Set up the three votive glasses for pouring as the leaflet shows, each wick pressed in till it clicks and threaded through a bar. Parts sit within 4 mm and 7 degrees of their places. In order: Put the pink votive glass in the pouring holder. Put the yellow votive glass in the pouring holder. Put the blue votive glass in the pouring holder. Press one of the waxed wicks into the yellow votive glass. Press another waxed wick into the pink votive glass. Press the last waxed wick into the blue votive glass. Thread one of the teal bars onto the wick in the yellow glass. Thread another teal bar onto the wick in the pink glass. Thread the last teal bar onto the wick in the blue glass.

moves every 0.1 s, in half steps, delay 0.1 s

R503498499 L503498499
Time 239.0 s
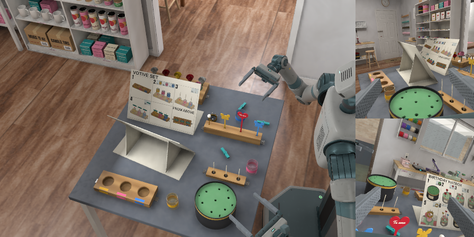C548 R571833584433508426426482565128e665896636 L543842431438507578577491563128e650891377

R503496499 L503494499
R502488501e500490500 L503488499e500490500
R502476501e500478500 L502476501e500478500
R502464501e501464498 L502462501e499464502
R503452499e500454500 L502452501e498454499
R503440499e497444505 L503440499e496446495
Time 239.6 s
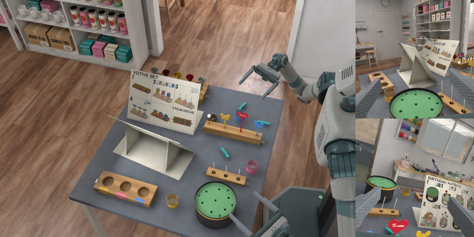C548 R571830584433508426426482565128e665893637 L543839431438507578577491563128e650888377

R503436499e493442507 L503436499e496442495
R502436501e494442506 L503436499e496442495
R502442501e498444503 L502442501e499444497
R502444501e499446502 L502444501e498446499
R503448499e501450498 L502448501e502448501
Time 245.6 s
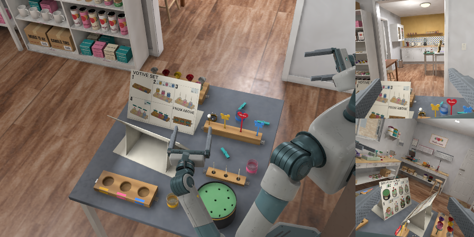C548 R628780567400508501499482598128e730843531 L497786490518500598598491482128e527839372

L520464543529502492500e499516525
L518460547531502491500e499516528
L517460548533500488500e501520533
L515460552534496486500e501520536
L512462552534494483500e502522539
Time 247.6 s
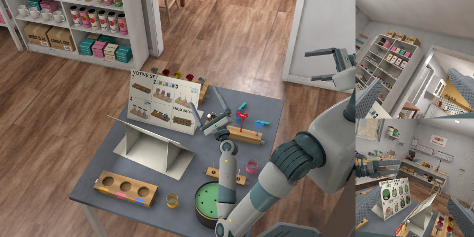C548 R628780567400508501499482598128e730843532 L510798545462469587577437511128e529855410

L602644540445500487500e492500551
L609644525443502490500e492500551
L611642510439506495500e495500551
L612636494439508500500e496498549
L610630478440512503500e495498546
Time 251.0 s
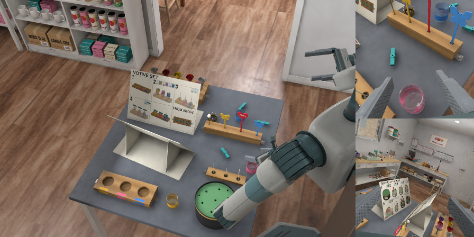C548 R628780567400508501499482598128e730843531 L571879518467571563589500546082e528855426

L499528460
L498520480
hold
hold
hold
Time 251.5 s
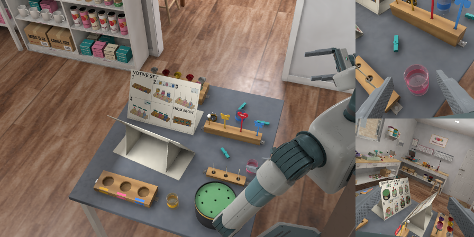C548 R628780567400508501499482598128e730843531 L571884509467571563589500546082e527854416

hold
L497510505
L494524513
L492538521
L490544527498500499492
L488546528
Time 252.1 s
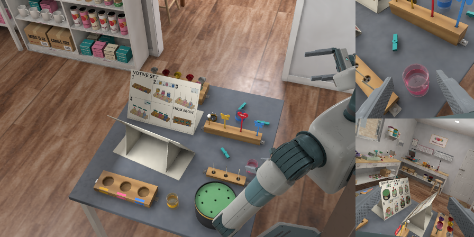C548 R628780567400508501499482598128e730843531 L570889512467571563589500546082e527854417

L486544527
L487540520
L489532517
L494520510
hold
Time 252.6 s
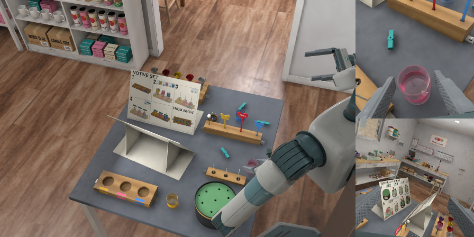C548 R628780567400508501499482598128e730843531 L568897517467571562588500547074e526854419

hold
L499498497501500498473
hold
hold
hold
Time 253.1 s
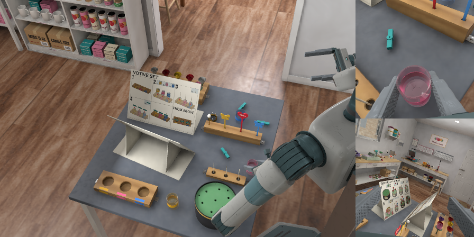C548 R628780567400508501499482598128e730843531 L567899517468571562589500546055e526854419

hold
L499498497502500501490
hold
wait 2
L498480499
L494460501
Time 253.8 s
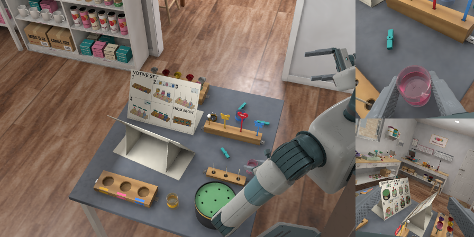C548 R628780567400508501499482598128e730843531 L567899517467571563589500546054e526854419

L473434509500496500500
L451418519500494500500
L428406526500492500500
L414402529500490500500
L405402528500490500500
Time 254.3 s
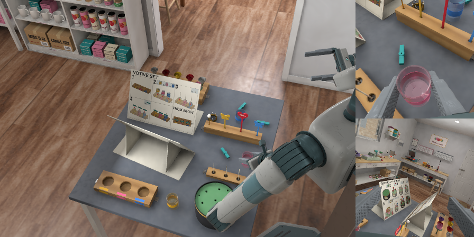C548 R628780567400508501499482598128e730843531 L557881522465571561587499550054e519850424

L400404528499490502500
L398404524500490500500
L397404521502490501500
L397404519502490501500
L396406516502490501500
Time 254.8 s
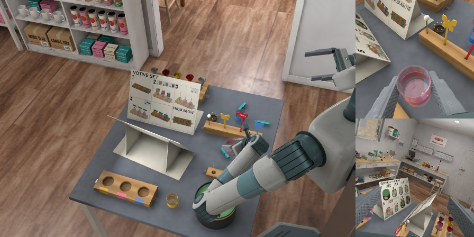C548 R628780567400508501499482598128e730843531 L537863527461571558583500555054e508841429

L394406512500490500500
L391408508500490500500
L389408504499490502500
L390410500501490503500
L387412496502490501500e449432480
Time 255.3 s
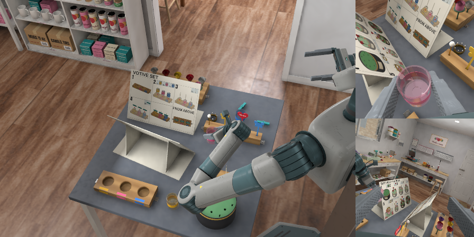C548 R628780567400508501499482598128e730843531 L514844530457571555579500561054e494827431

L386416491502490501500
L382420486502490501500
L381426480502490501500
L378434474500490500500
L377442466500490500500
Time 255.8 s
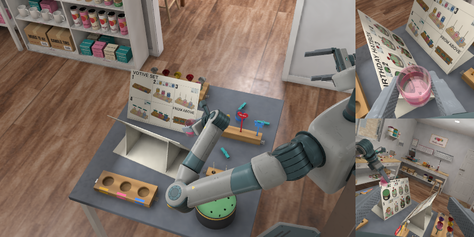C548 R628780567400508501499482598128e730843531 L489827527453571552574500567054e483811424

L374454460502490501500
L371468453502490501500e486442421
L372486449502490501500e492448418
L372504444500492500500e498454419
L376524442499492502500
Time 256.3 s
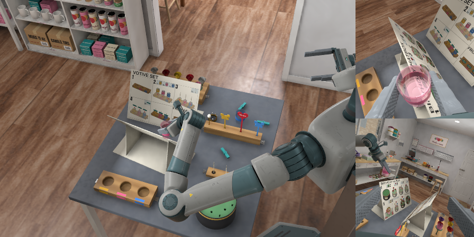C548 R628780567400508501499482598128e730843531 L461821519450571549569500572054e478797408

L382540444501492503500
L390558446501490503500
L396572447502490501500
L404586450500490500500
L411594454499492502500
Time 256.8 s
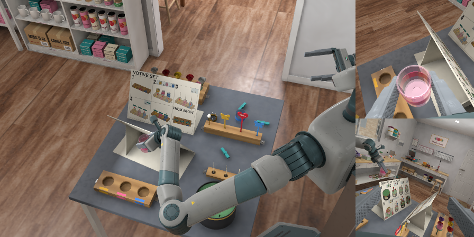C548 R628780567400508501499482598128e730843531 L436832508446571546565500576054e479790393

L418602458499492502500
L423608464499492502500
L428614467500490500500
L435618472500490500500
L439622474502492501500
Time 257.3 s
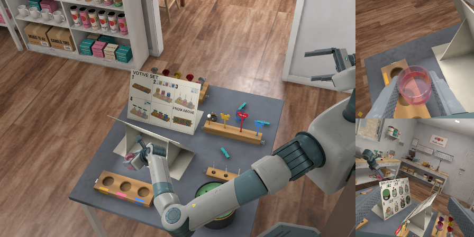C548 R628780567400508501499482598128e730843532 L416857499443571542559500581054e482796391

L444624480501492503500e521572534
L452622482499492502500e521574541
L462614489499492502500e523574547
L476594492e520560540
L489568498500496500500e515546533
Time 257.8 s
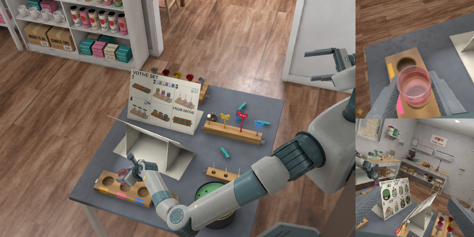C548 R628780567400509501499482598128e730843531 L405882495441571539555500584054e486809398

L498538499
L503516499500498500500
hold
hold
hold
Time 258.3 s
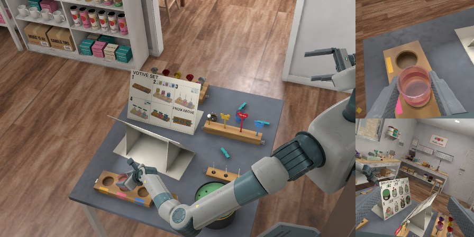C548 R628780567400508501499482598128e730843531 L405888495441571538554500584054e487813400

hold
hold
L504496500
L506494501
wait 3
L501508498
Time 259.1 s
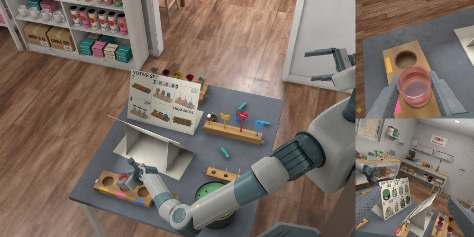C548 R628780567400508501499482598128e730843531 L405887496441571538554500584054e487813401

L498520499
L500530500
L501532498
L503532499
L503528499
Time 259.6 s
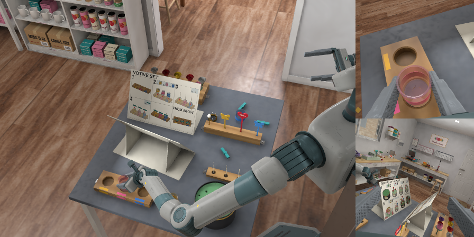C548 R628780567400508501499482598128e730843531 L405894496441571538554500584054e488816403

L501518498
hold
L503500499
hold
hold
L504498498500500500518
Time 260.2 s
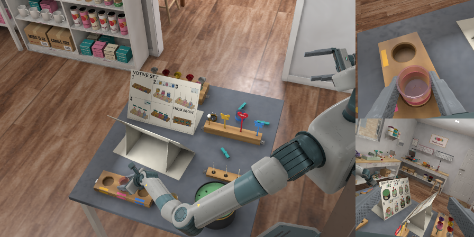C548 R628780567400508501499482598128e730843531 L405896496441571538554500584054e489817404

hold
hold
hold
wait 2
L510482495
L519466488
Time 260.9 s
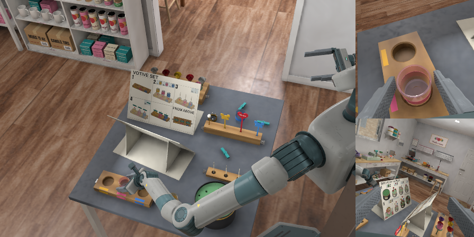C548 R628780567400508501499482598128e730843531 L405896495441571538554500584072e489817404

L531446480
L540434473500502500500
L545432474502514501500
L545442476502528501500
L551454478503538502500
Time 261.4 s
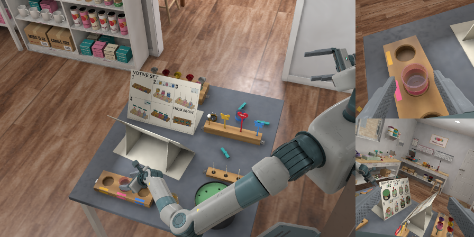C548 R628780567400508501499482598128e730843531 L413884491443570542559500581072e487807391

L560464483504544500500
L572474493504546500500
L581482506504546500500
L589490504504546500500
L593494494506546501505
